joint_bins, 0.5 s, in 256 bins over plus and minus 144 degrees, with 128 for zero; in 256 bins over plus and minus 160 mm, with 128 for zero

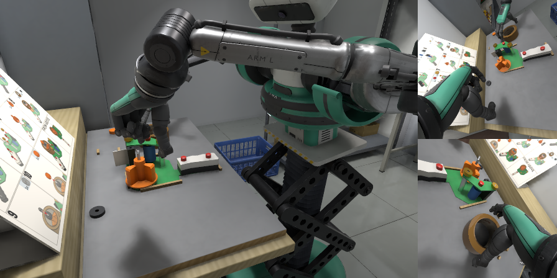R joints 129 80 -125 128 81 -46 16, 453 -216 71, 0 1 -100, 82 57 0, 96, tips 15 -22 117, 21 115 119, 4 116 119, -13 117 116, -28 114 95. L joints 129 59 -109 94 128 -66 -40, 526 199 212, 1 -1 -100, -35 94 -1, 37, tips 15 -11 113, 15 -83 114, 7 -44 74, -10 -40 66, -21 -39 60. Torso joints 211. Base. Camera 587 643 440, -33 -84 -43, -93 36 -1

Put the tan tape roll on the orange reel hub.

123 128 130 128 125 129 129 255 128 128 128 128 128 128 128 128 128 128 128 128 128 128 128 128 128 128 128 128 128 128 99 128 128 128 128 128 128 128 128 128 128 128 128 128 128 128 129 128 128 128
